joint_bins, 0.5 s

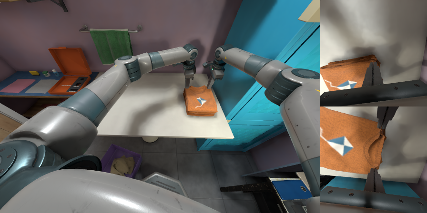R joints 89 11 -97 47 -92 79 -71, 825 -129 89, 12 -3 -99, 95 30 11, 2. L joints 82 11 -82 62 78 -81 -23, 778 25 90, 15 -12 -98, 95 30 11, 2. Torso joints 661. Base. Head 18 50. Camera 131 23 601, 61 20 -77, 31 -95 0

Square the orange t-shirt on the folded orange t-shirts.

125 126 128 124 126 122 126 0 126 127 127 125 124 132 127 0 128 128 128 128 128 128
